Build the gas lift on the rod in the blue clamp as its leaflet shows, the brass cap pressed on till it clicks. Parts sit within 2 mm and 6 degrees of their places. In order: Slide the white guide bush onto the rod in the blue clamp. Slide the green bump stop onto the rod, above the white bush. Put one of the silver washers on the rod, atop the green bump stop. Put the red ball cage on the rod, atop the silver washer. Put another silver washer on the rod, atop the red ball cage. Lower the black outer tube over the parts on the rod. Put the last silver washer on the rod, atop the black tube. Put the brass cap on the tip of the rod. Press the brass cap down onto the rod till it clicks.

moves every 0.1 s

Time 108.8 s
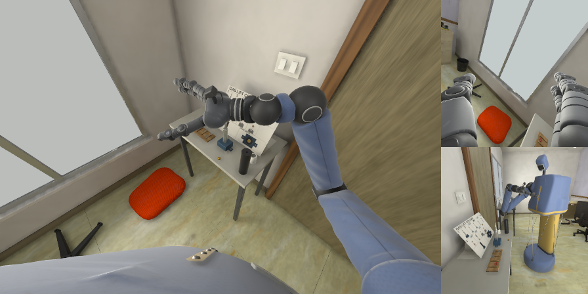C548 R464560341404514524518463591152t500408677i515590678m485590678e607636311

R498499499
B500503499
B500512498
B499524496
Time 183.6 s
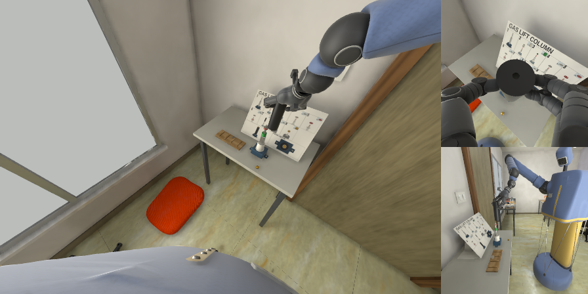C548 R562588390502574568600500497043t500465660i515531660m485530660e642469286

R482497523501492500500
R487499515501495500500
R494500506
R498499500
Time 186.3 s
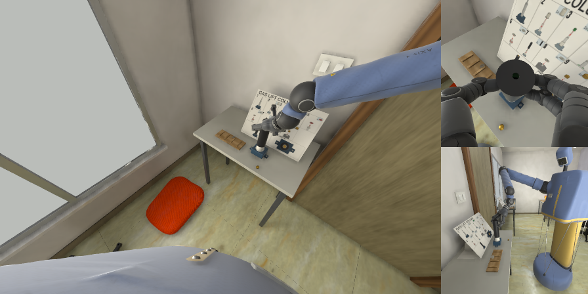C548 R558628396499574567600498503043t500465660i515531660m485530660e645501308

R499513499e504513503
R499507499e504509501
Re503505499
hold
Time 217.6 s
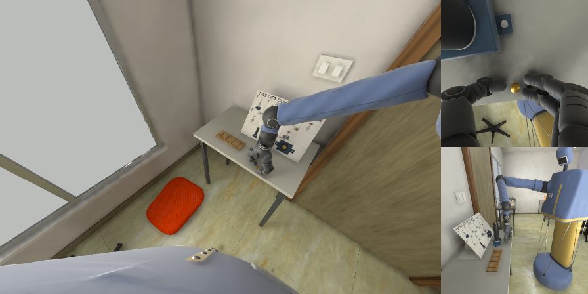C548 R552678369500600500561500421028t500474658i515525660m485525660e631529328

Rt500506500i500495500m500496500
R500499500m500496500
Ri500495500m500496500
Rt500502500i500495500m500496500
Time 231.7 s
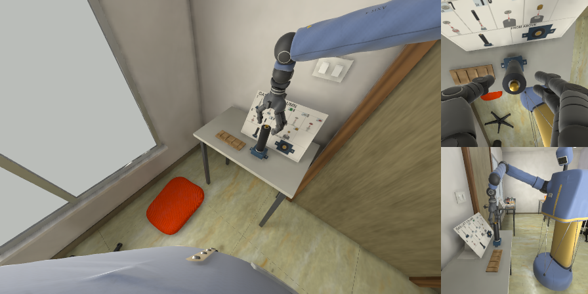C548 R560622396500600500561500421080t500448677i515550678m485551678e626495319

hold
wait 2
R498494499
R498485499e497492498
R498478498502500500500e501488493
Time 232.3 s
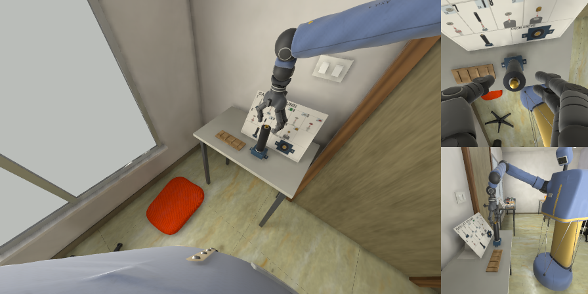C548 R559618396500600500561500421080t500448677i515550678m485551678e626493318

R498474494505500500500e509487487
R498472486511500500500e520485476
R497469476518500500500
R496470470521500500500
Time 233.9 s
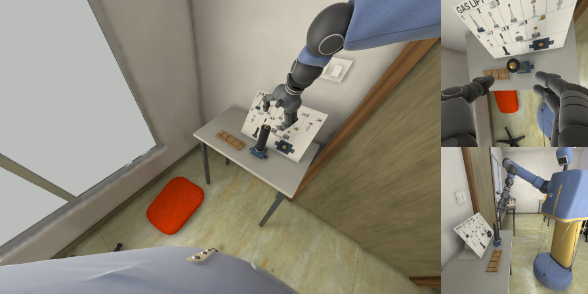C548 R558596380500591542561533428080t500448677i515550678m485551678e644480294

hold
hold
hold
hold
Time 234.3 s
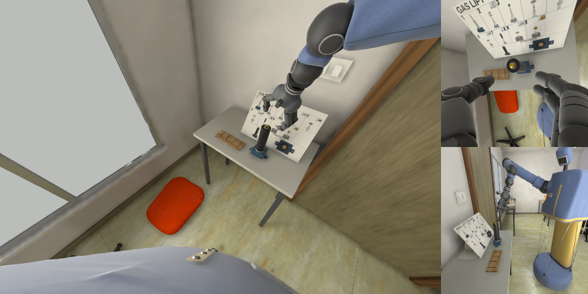C548 R558596380500591542561533428080t500448677i515550678m485551678e644480294

done
